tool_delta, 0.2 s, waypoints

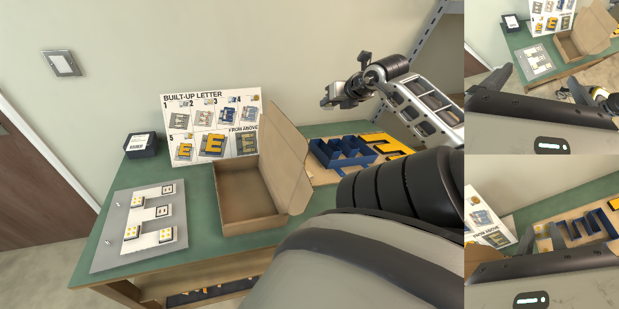R 331 245 565, -3 66 75, 100 0 3, 31. L -360 105 40, 27 64 72, 93 0 -36, 110. Base. Head -44 40. Camera 524, 0 65 76, 100 0 0

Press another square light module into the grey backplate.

R531474467505499496469 L500500500 B500500500
